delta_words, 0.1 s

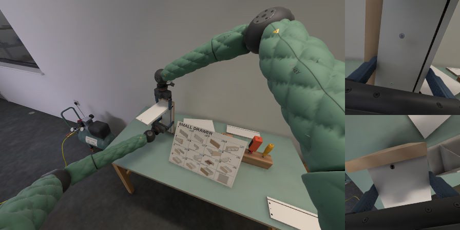R -63 482 709, 0 100 1, 82 0 -57, 100. L -43 646 738, 57 0 82, 82 0 -57, 100. Base. Camera 801, 0 63 78, 100 0 0

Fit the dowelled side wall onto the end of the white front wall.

R left 1 down 3 near 1 tipaway 0 close 10 L up 1 tipaway 0 close 10
